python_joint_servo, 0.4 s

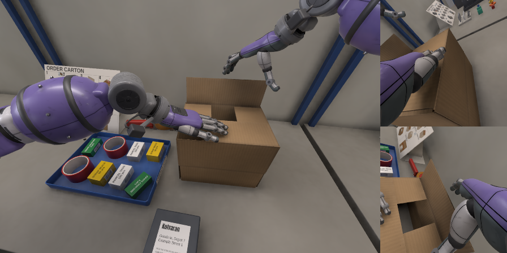R joints 135 44 -95 82 105 -65 -1, 595 -153 320, -4 0 -100, 76 64 -3, 96, tips 16 -36 106, 21 130 107, 4 130 108, -13 131 104. L joints 102 44 -76 113 87 -53 -7, 464 5 189, 5 -14 -99, -29 95 -15, 31, tips 56 -104 75, 27 -144 97, 5 -155 100, -17 -144 98. Torso joints 434. Base. Head 2 40. Camera 169 3 506, 77 2 -64, 3 -100 0
right.servo_j([2.362, 0.763, -1.657, 1.430, 1.837, -1.138, -0.017])
right.gripper.move(0.096)
right.move_thumb(0.016, -0.036, 0.106)
right.move_index(0.021, 0.130, 0.107)
right.move_middle(0.004, 0.130, 0.108)
right.move_ring(-0.013, 0.131, 0.104)
left.servo_j([1.784, 0.763, -1.319, 1.974, 1.523, -0.928, -0.117])
left.gripper.move(0.031)
left.move_thumb(0.056, -0.104, 0.075)
left.move_index(0.027, -0.144, 0.097)
left.move_middle(0.005, -0.155, 0.100)
left.move_ring(-0.017, -0.144, 0.098)
torso.move(0.434)
base.move(0.000, 0.000, 0.000)
head.move(0.029, 0.698)

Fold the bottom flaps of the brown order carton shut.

right.servo_j([2.398, 0.834, -1.758, 1.680, 1.550, -1.057, 0.495])
right.move_thumb(0.016, -0.036, 0.107)
right.move_index(0.021, 0.129, 0.107)
left.servo_j([1.794, 0.747, -1.334, 1.959, 1.524, -0.962, -0.110])
left.gripper.move(0.016)
left.move_index(0.026, -0.144, 0.096)
left.move_middle(0.001, -0.145, 0.111)
left.move_ring(-0.016, -0.143, 0.099)
